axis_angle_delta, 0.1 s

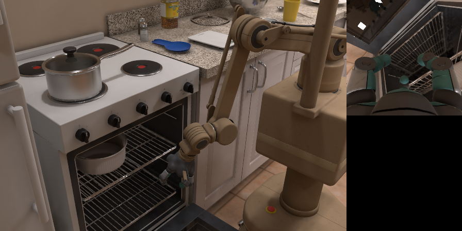R 277 547 575, 36 14 -92, 86 34 39, 61, tips 0 -40 120, 35 20 119, -36 21 120. Camera -439 1291 1414, 61 -63 -49, -72 -69 0

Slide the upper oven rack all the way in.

position: -4.9 0.9 2.0; rotation: -0.31 0.95 0.00 2.2; gripper: 6.1; thumb: 0.0 -0.1 0.0; index: 0.0 0.0 0.0; middle: 0.1 -0.1 0.0
